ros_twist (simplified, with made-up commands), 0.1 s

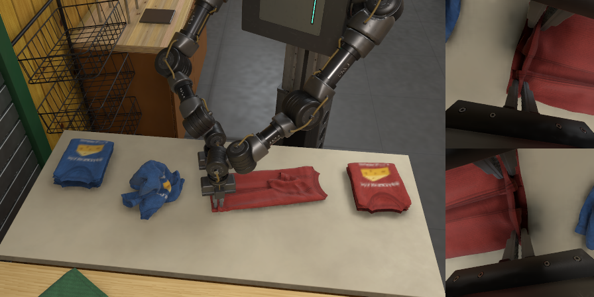R 441 -89 17, 3 2 -100, 65 -76 0, 7. L 529 -18 17, -1 -2 -100, -65 76 -1, 9. Base. Camera 1336 523 1205, -61 -39 -69, -54 84 0

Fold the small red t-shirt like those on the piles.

right_twist: {linear: {x: 0.000, y: 0.000, z: 0.000}, angular: {x: 0.00, y: 0.00, z: 0.00}}
right_gripper: {position: 0.007}
left_twist: {linear: {x: 0.005, y: -0.001, z: -0.001}, angular: {x: 0.00, y: 0.00, z: 0.00}}
left_gripper: {position: 0.008}
cmd_vel: {linear: {x: 0.000, y: 0.000}, angular: {z: 0.00}}
